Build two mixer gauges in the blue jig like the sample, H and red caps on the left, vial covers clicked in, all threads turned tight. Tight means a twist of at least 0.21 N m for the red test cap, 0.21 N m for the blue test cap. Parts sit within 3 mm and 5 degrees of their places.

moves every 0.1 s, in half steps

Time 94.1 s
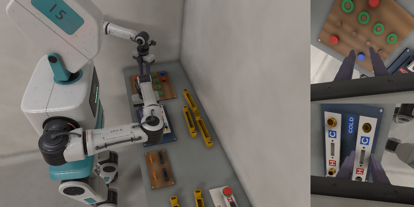C547 R485733443500600500402500479039e494657369 L480723519500600500581500442039e409648542

R500504500500498500500
R500506500
R500508500
R500510500
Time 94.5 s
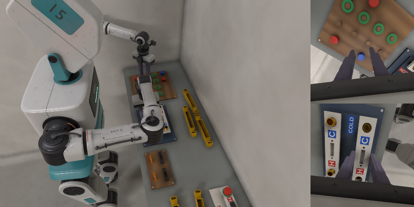C547 R485734443500600500402500479039e494658369 L480723519500600500581500442039e409648542

R500510500
R500510500
R500512500
R500512500
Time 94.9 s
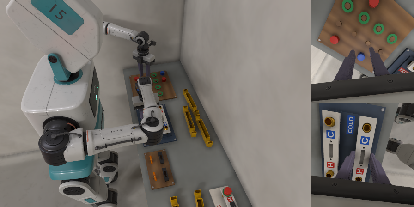C547 R485737443500600500402500479039e494659369 L480723519500600500581500442039e409648542

R500510500
R500508500
R500508500
R500508500
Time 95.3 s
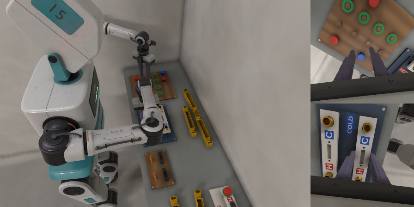C547 R485739443500600500402500479039e493660369 L480723519500600500581500442039e409648542

R500504500500500500514
hold
R500500500
hold
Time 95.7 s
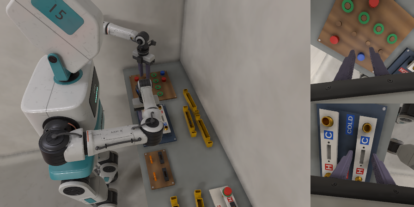C547 R485739443500600500402500479053e493660369 L480723519500600500581500442039e409648542

hold
hold
R500486498 L507504495500500500511
R503470492 L518508487
R508448477 L534516477
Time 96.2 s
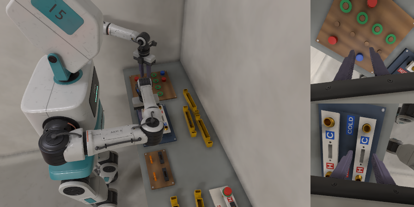C547 R485737443500600500402500478053e494659368 L481723518500600500581500442040e412648542

R516434456 L550524468
R526440427 L564530458
R534458404 L571532453
R539478389 L564528458
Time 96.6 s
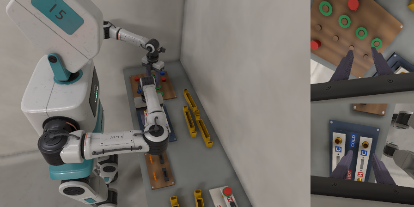C547 R491724427500600501402500479053e498652352 L496730509499600500581500442050e428654539

R543492379 L550522466
R541498375 L532514477e532504489
R543500375 L518508487
R543500375 L511502494
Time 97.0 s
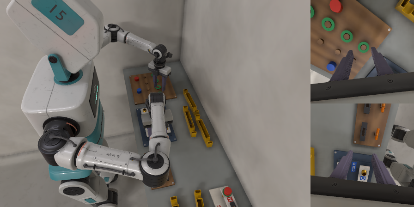C547 R500723400500600501402500478053e496650324 L504733504500600500581501442050e437657536

R543500375
R543500379e454490401 L500500500
R540500385e451490415
R533502402e458492436
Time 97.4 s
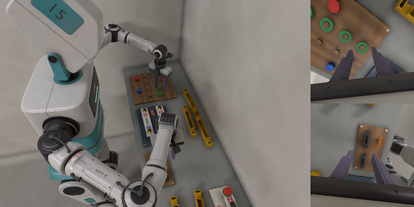C547 R510722373500600501402500478053e486649302 L504733503500600500581500442050e437656536

R527502423
R519500448
R511498469
R507500485
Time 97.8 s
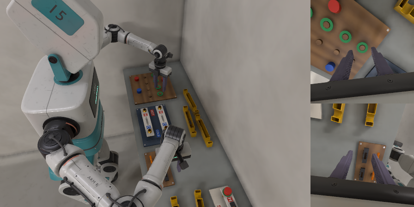C547 R514723360500600500402500478053e480648294 L504734503500600500581500442050e437657536

hold
hold
hold
hold
L500510500
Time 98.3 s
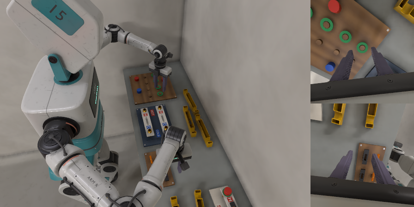C547 R514723360500600500402500479053e480648294 L504734503500600500581500442050e437657536

L500520500
L500534500
L500544500
L502538500
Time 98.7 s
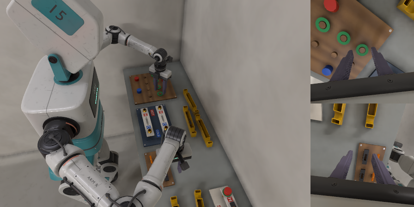C547 R514723360500600500402500479053e480648294 L504741503500600500581500442050e438659536

L500524500
L500514502
L500508502
L500504500
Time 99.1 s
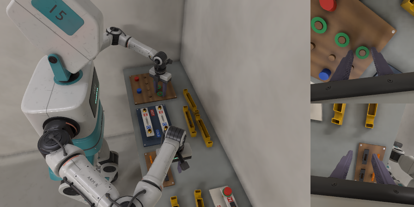C547 R514723360500600500402500479053e480648294 L504745503500600500581500442050e438660535

L500502500
hold
L500500500500500500460
L500500500500500500460
L500500500500500500460
hold
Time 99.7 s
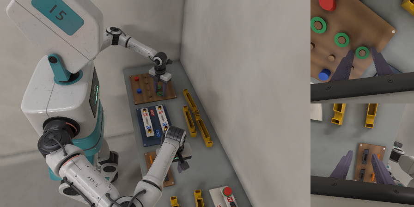C547 R514723360500600500402500479053e480648294 L504745503500600500581500442040e438660535

L500500500500500500460
hold
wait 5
L500488500
L500474498
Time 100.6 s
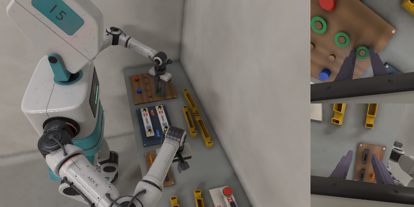C547 R514723360500600500402500479053e480648294 L504744503500600500581500442037e438660535

L502454488
L502440476
L504444454
L506456430
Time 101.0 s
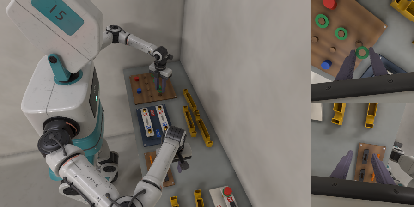C547 R514723360500600500402500479053e480648294 L505732498500600500581500442037e440658535

L508474406
L510490390
L512498382e571508453
L510500380
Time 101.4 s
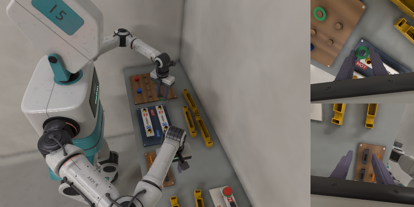C547 R514723360500600500402500479053e480648294 L507729474500600501581501442037e454659527

L510500378
L510502378
L511502384
L510502392
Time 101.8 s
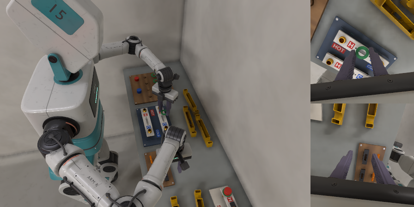C547 R514723360500600500402500479053e480648294 L509729448499600501581501442037e469662511

L507512408
L506520428
L504520452
L503514472
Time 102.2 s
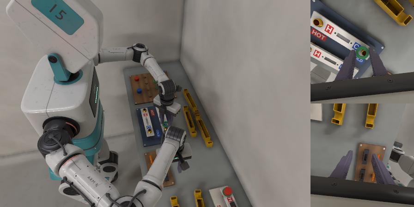C547 R514723360500600500402500479053e480648294 L511732431500600501581501442037e477665498

L502508488
hold
hold
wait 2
L500502502
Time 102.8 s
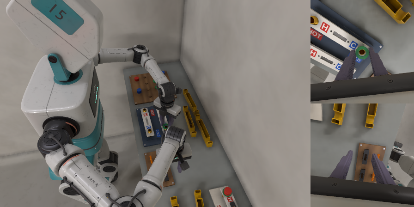C547 R514723360500600500402500479053e480648294 L511733430500600500581500442037e477665497

L500506502
L498508500
L500510500
L500510500
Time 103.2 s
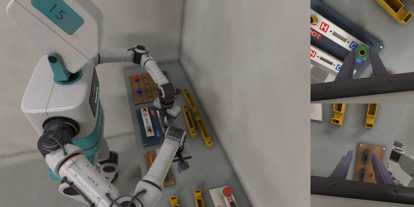C547 R514723360500600500402500479053e480648294 L511735430500600500581500442037e477666497

L500510500
L500510500
L500508500
L500506500
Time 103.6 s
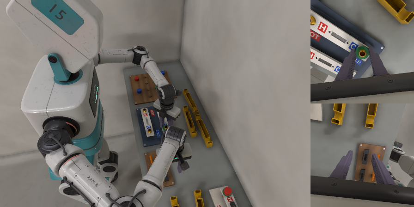C547 R514723360500600500402500479053e480648294 L511737430500600500581500442037e477667497

L500504500500500500512
hold
L500500500
hold
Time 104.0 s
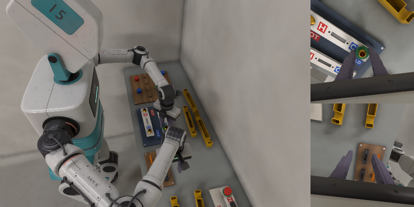C547 R514723360500600500402500479053e480648294 L511738430500600500581500442042e477667496

hold
hold
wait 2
L500484500
L501470504
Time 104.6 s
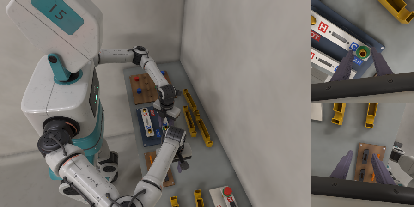C547 R514723360500600500402500479053e480648294 L511736430500600500581500442049e477667497

L498462522
L495462544
L492474572
L490488598
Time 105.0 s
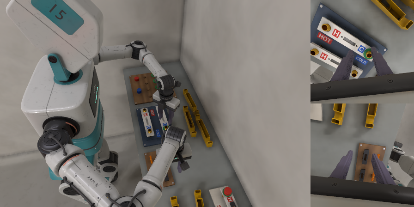C547 R514723360500600500402500479053e480648294 L510729439500600500581500442049e473663505

L486498619
L484502631
L486502633500500500500
L486500633
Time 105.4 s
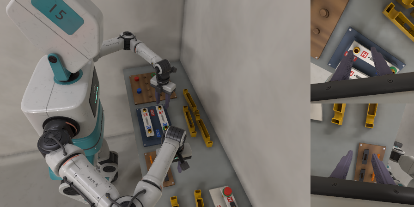C547 R514723360500600500402500479053e480648294 L507729468501600500581499442049e457660524

L484500633
L486500633
L486500633
L487502626
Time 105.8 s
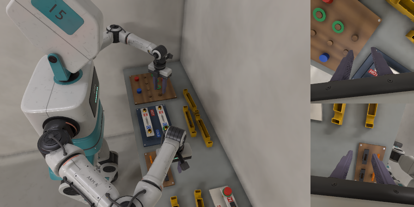C547 R514723360500600500402500479053e480648294 L503729497500600499581499442049e438656536

L488512608
L489520587
L494522560
L498520534
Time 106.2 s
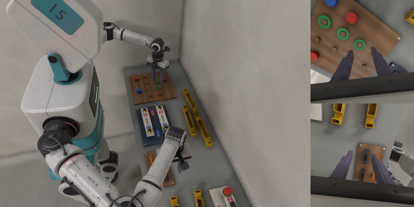C547 R514723360500600500402500479053e480648294 L501732516500600499581499442049e429655539

L497512516
L499504504
hold
hold
